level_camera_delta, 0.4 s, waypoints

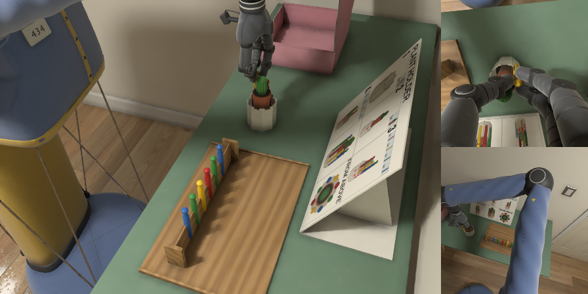R 55 659 945, 4 100 0, 51 -2 86, 1, tips 0 -12 177, 15 10 178, -15 13 178. Camera 806, -4 70 71, 100 5 0

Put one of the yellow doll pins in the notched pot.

R500506500500500500501t500499500i500501500m500501500
